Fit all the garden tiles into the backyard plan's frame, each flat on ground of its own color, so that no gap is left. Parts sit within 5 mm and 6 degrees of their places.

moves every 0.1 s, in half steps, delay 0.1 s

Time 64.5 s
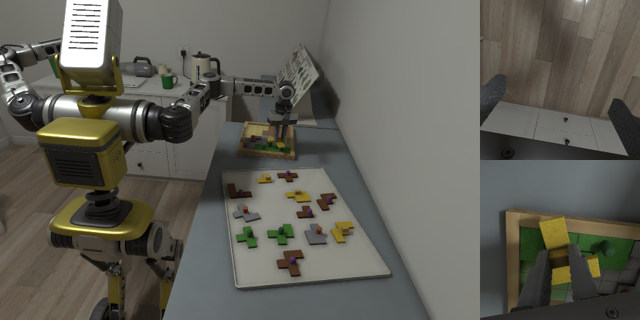C532 R544638517500600500404500471019e473581515 L347610558500600500400500509110e297565507

R449500581500424500500
R449500581500424500500
R449500581501424502500
R449500578501426502500
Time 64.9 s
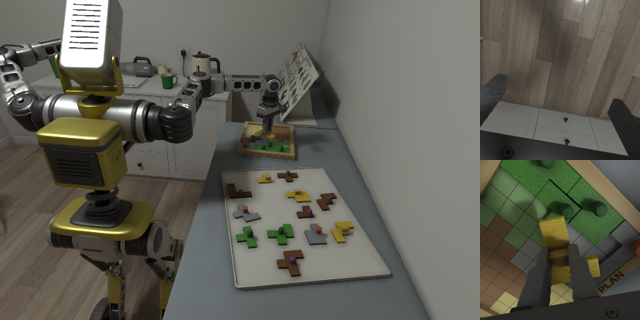C532 R532637535500600500436500423019e464581516 L347610558500600500400500509110e297565507

R453500572502432499500
R460502561502442499500
R472508545500460500500
R485514527500476500500
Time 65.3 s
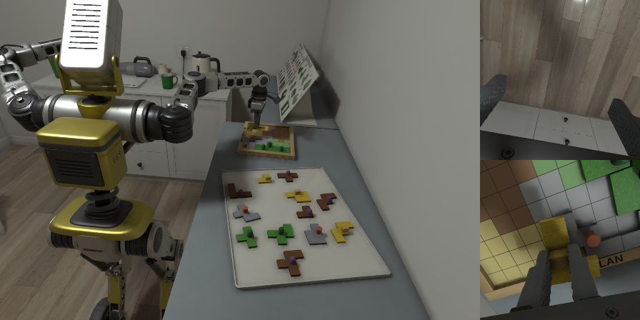C532 R523638549500600500480500402019e459582517 L346610558500600500400500509110e297565507

R494520510501488502500
R499524503
R500528500
R500526500
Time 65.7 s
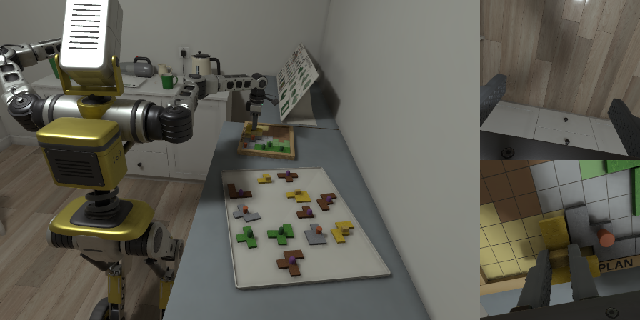C532 R521643552499600500487500401019e459584517 L347610558500600500400500509110e297565507

R500518500
R502512499
hold
R500502500
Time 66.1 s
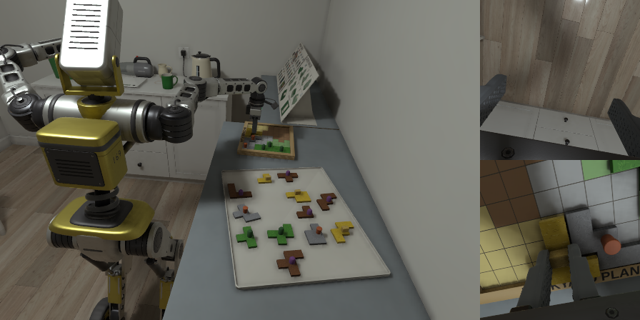C532 R521646552499600500487500401019e459586517 L347610558500600500400500509110e297565507

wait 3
R500502500
R500504500
R500508500
R500512500
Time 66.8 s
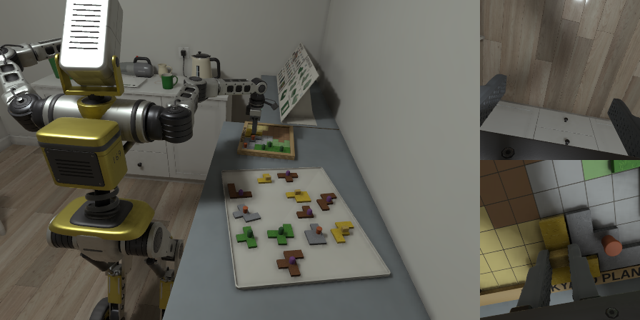C532 R521647552499600500487500401019e459586517 L347610558500600500400500509110e297565507

R499512498
R499508498
hold
hold
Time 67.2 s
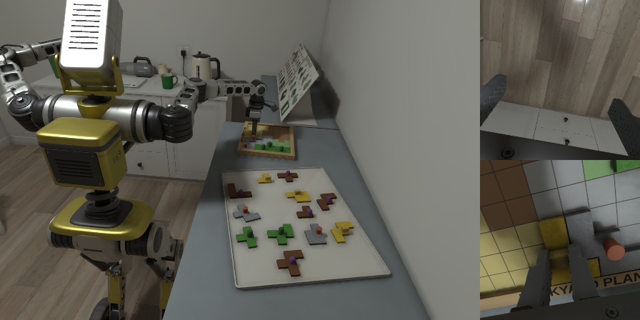C532 R521649552499600500487500401019e459587517 L346610558500600500400500509110e297565507

R500502500500500500510
R500502500500500500508
hold
hold
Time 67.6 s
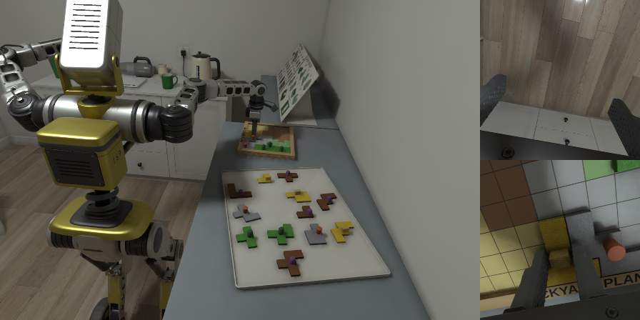C532 R521649552500600500487500401027e458588517 L347610558500600500400500509110e297565507

R500494500
R500486500
R502474499
R503464496500502500500
R506462483500506500500
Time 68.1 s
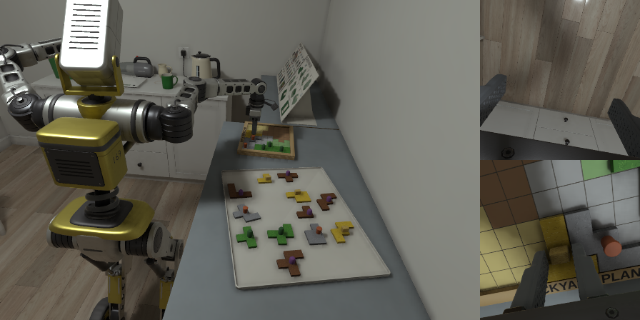C532 R521646551499600500487500401027e458586517 L347610558500600500400500509110e297565507

R512470464500510500500
R521482438500516500507
R527494412500522500500
R530498397500528500500
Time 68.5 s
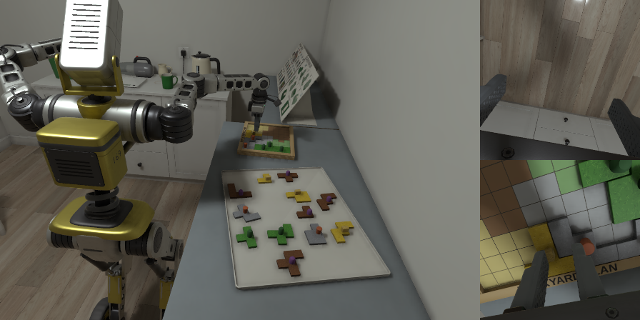C532 R524640544500600500479500402034e457582517 L346610558500600500400500509110e297565507

R529498391500530500500
R525500388498530501500
R521500385497528499500
R516500384497528499500
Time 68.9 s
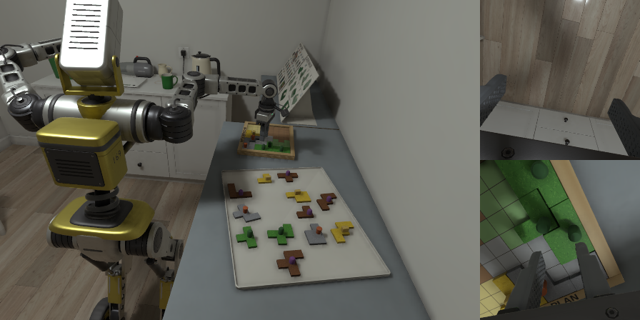C532 R530640520499600501458500409034e459581517 L347610558500600500400500509110e297565507

R511500384500530500500
R509500383500530500500e534486495
R504500383498528501500e542490493
R498500385498528501500e545494491
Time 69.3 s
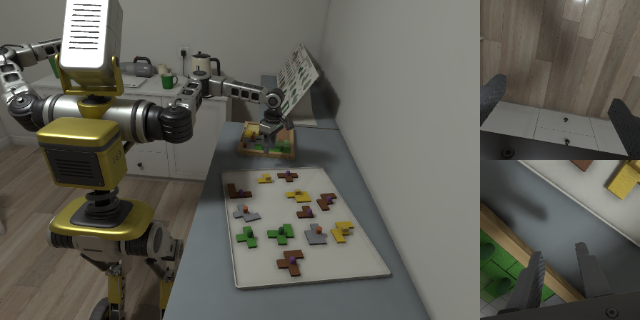C532 R533640497500600501441501419034e465580516 L347610558500600500400500509110e297565507

R496500386498530501500e554496486
R494500385500530500500e559498486
R489500385499530498500
R485500385497530499500
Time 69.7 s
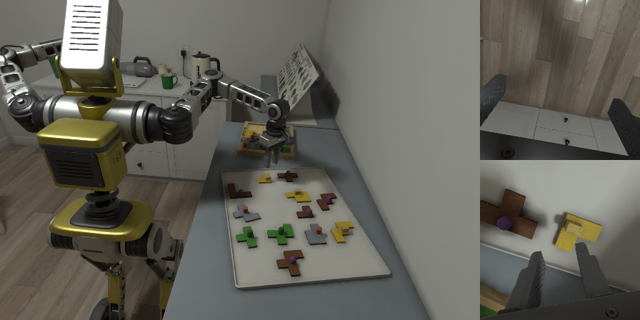C532 R533640472499600501425500434034e477579513 L346610558500600500400500509110e297565507

R480500385498530501500
R477500387500530500500
R472500387500532500500
R469500389498532501500
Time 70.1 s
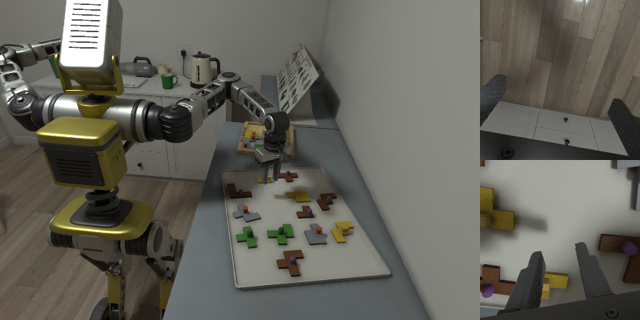C532 R528640443500600501410500456034e494578506 L347610558500600500400500509110e297565507

R465500391498532501500
R463502390498532501500
R459504392500534500500
R458508400500532500500
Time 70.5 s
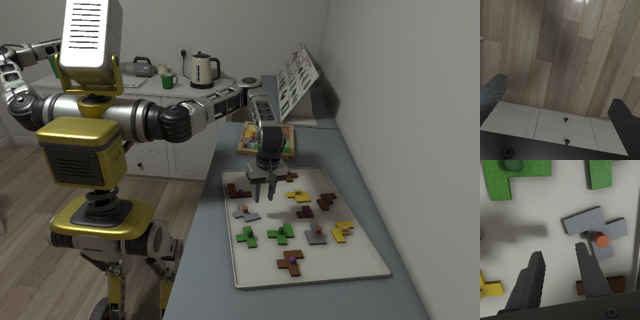C532 R521640419500600500402500479034e512578490 L347610558500600500400500509110e297565507

R461512412497530499500
R468514433497524499500
R479514457498516501500
R489512476500508500500
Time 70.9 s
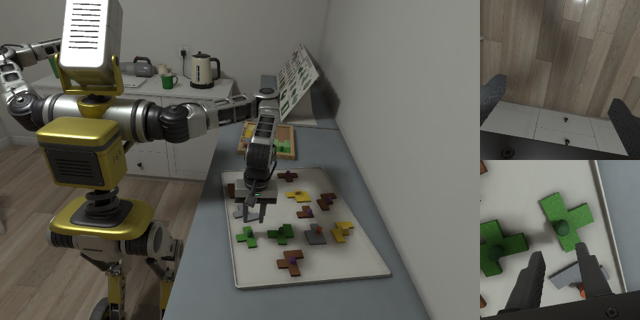C532 R513642400500600500400500501034e524580471 L347610558500600500400500509110e297565507

R497510490500504500500
R499506498
hold
hold
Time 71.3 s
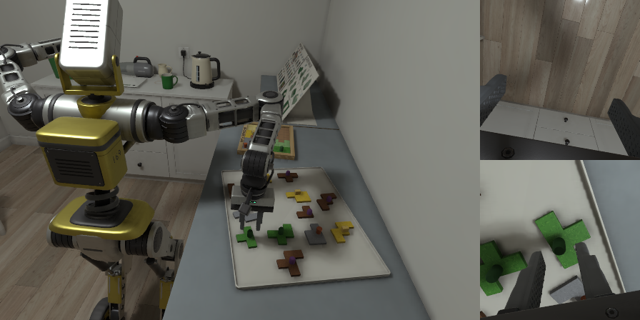C532 R511644397500600500400500506034e525580467 L346610558500600500400500509110e297565507

hold
R501510502
R503520501
R503526501
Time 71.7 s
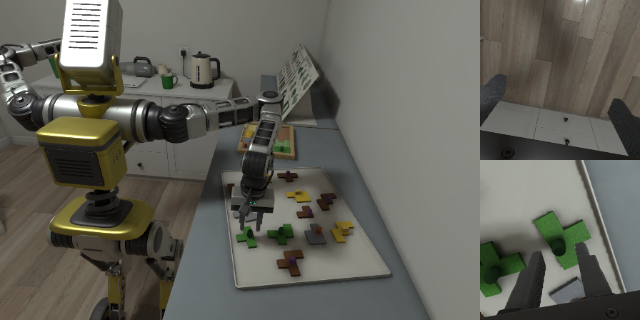C532 R511646397500600500400500506034e525580467 L346610558500600500400500509110e297565507

R500528500
R500524500
R500518500
R500510500
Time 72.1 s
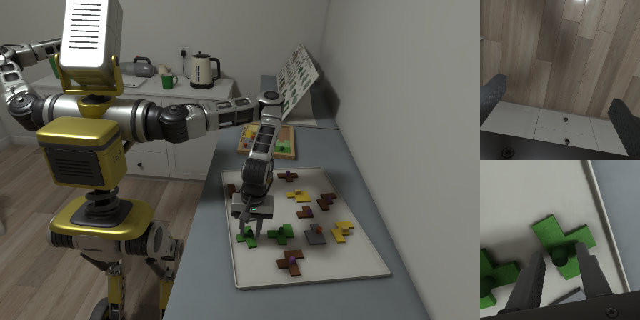C532 R511651397500600500400500506034e525580466 L347610558500600500400500509110e297565507

hold
hold
R500500500500500500466
hold
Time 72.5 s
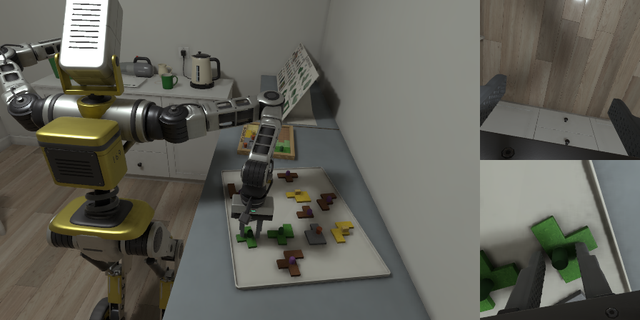C532 R511652397500600500400500506034e526580465 L347610558500600500400500509110e297565507

hold
hold
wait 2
R500484500
R500468500
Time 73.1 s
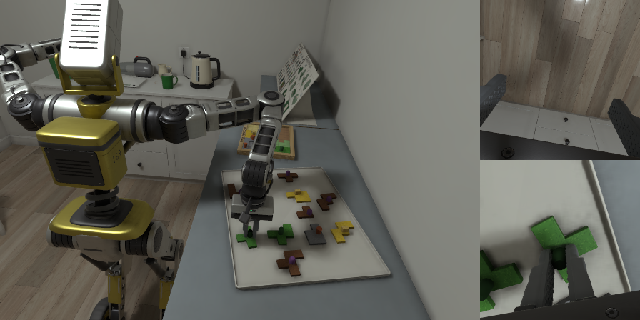C532 R511652397500600500400500506014e526580465 L347610558500600500400500509110e297565507

R500452504
R503444510
R511450528500502500500e485506540
R518464554500504500500e472500561
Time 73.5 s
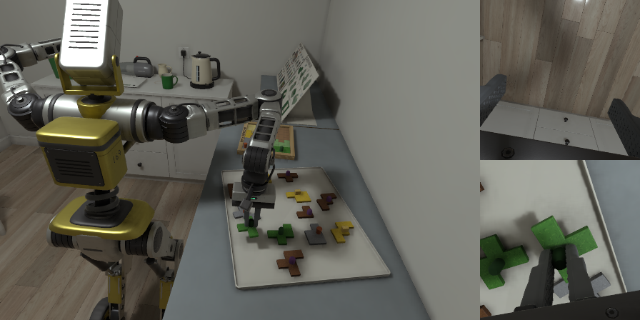C532 R512642398500600500400500505014e524580469 L347610558500600500400500509110e297565507

R527480581500506500500e454496587
R535492602500506500500
R539500613500508500500
R540502617503508501500
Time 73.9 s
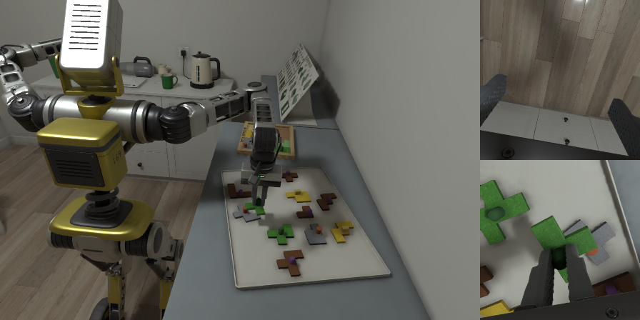C532 R519637418500600499401500510014e514580487 L347610558500600500400500509110e297566507

R540500617502508499500
R540500617502508499500
R541500619502510499500
R542500618500510500500
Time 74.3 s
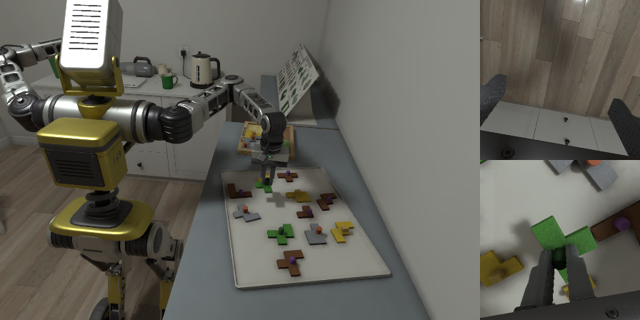C532 R527637444500600500401500516014e495580505 L346610558500600500400500509110e297566507

R542500618500508500500
R541500619502508499500
R540500617502510499500
R541500617502510499500
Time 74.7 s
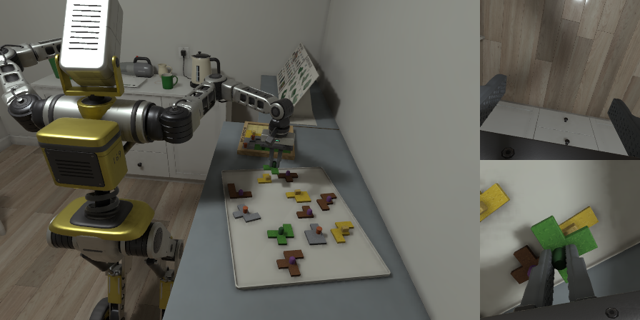C532 R536637470500600499403500523014e479582513 L347610558500600500400500510110e297566507

R542500618502510499500
R542500618502510499500
R541500617502508499500
R541500617503508501500
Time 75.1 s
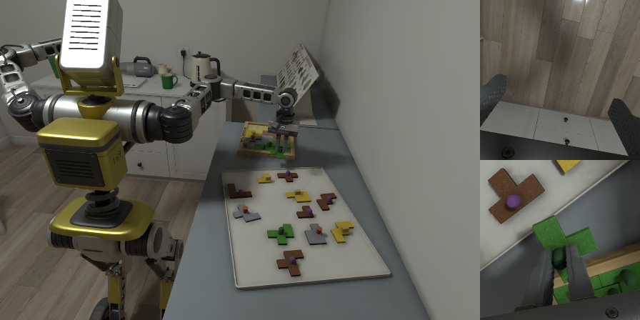C532 R545637496500600499404500529014e475583514 L347610558500600500400500509110e297566507

R541500617502510499500
R542500614502510499500
R539500604502508499500
R535500588502508499500
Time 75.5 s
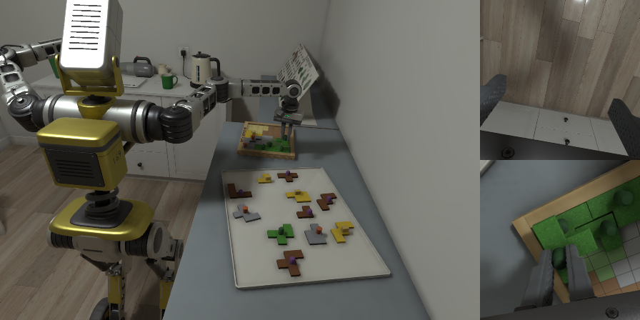C532 R552637519500600499406500534014e481584513 L346610558500600500400500509110e297566507

R525506562
R518514536
R510520515502502499500
R505524502
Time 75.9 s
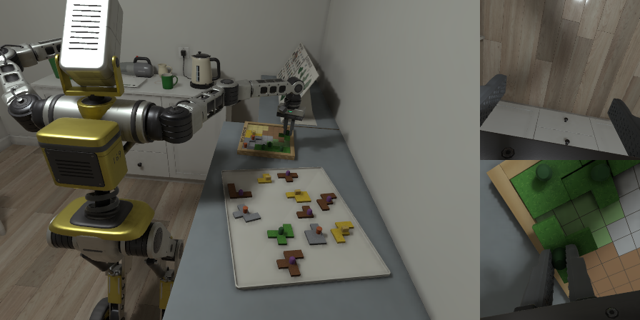C532 R557640534500600500407500538014e490585509 L347610558500600500400500509110e297566507

R504526498
R502526499
R502520499
R500514500
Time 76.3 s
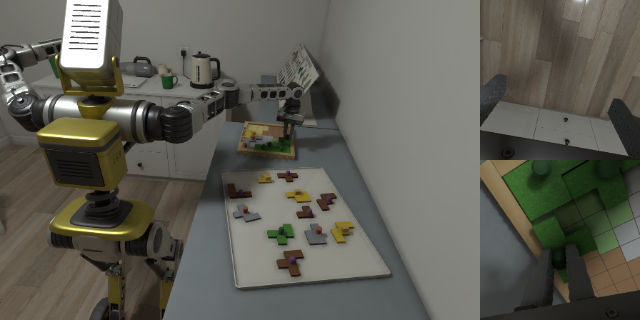C532 R558645534500600500408500538014e490588508 L347610558500600500400500509110e297566507

hold
hold
hold
R501500497500498500500
R501502497500496500500
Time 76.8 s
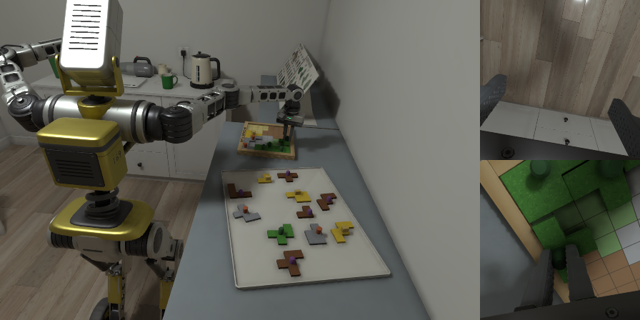C532 R558646534500600500408500538014e490589508 L347610558500600500400500509110e297566507

R500506500500496500500
R500508500
R502512499
R504512498
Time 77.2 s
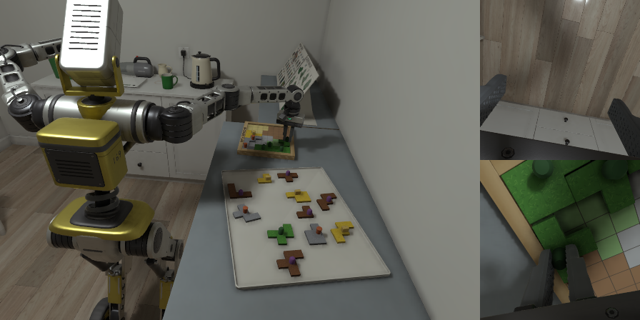C532 R558647534500600500407500536014e490589508 L347610558500600500400500509110e297566507

R502508499
hold
hold
R500502500500500500510
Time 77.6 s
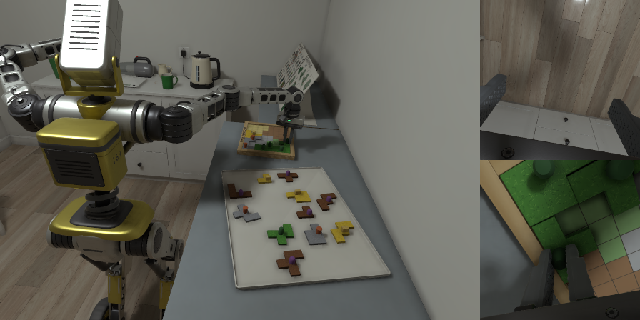C532 R558649534500600500407500536014e491590508 L346610558500600500400500509110e297566507

R500502500500500500508
hold
hold
R500494500
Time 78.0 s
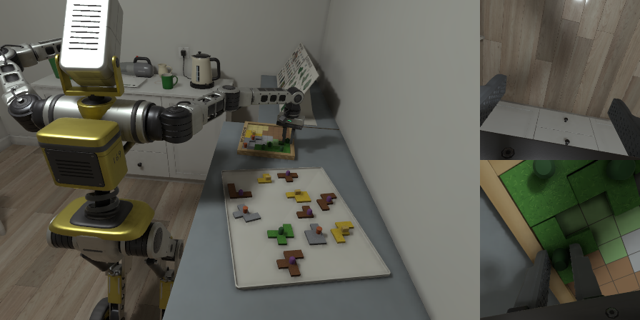C532 R558649534500600500407500536022e491590508 L347610558500600500400500509110e297566507

R500486500
R502474499
R501464497500502500500
R504462482500504500500
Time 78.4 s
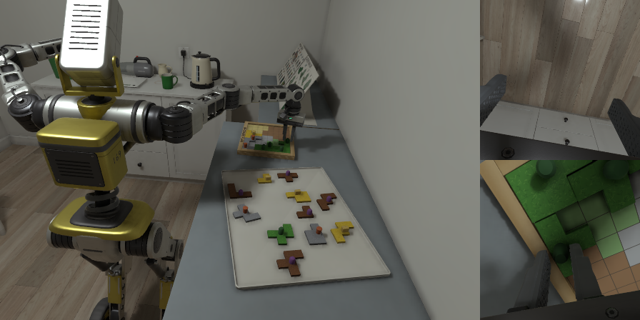C532 R558646534500600500407500536022e491589508 L347610558500600500400500509110e297566507

R507470462500508500500
R513482436500516500511
R516492413500522500500
R519498398500524500500
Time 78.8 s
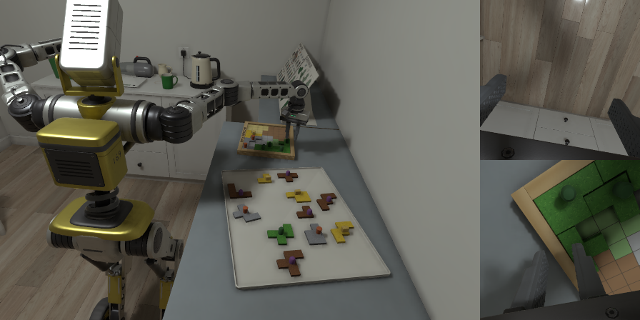C532 R560640523500600500411500545034e490585509 L346610558500600500400500509110e297566507

R520500391500526500500
R522500387498526501500
R522500387498526501500
R521500388500528500500
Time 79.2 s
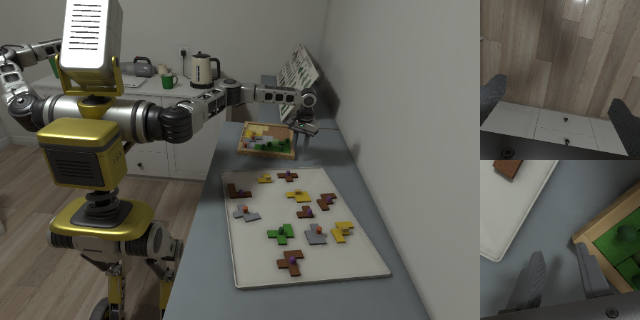C532 R565640499500600500421500561033e492584507 L347610558500600500400500509110e297566507

R521500388500528500500
R521500388498526501500
R521500388498526501500e548510462
R521500388500526500500e548510458
